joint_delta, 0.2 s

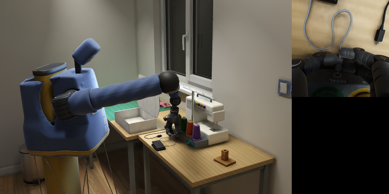R joints 104 -5 -106 98 -69 16 63, 582 267 28, -9 1 -100, -64 77 7, 4, tips 0 -17 159, 15 7 161, -15 13 160. Torso joints 546. Camera 835 -1647 858, -21 94 -27, 98 21 -4

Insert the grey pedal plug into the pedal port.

R500497499493499502495496t500516490i500486491m500487493
